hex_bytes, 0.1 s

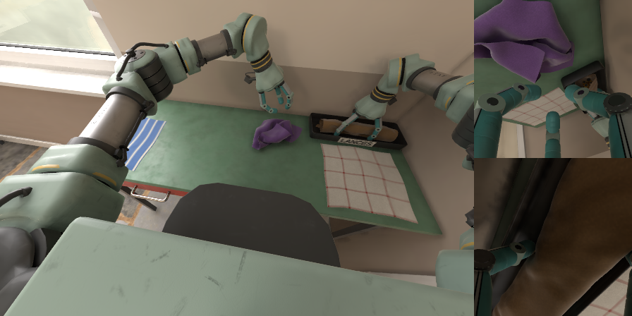R 479 480 467, 0 100 1, -20 1 -98, 102, tips 0 -32 146, 63 36 147, -63 37 147. L 155 364 470, 52 85 -9, 17 0 99, 33, tips 0 25 146, 21 -12 147, -21 -12 147. Base. Head 10 56. Camera 1243, 0 83 56, 100 0 0

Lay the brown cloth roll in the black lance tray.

80180E80A80F8197FF475800800800800800800800800800800800800800800800C3E800800800800800800800800800800800800800800
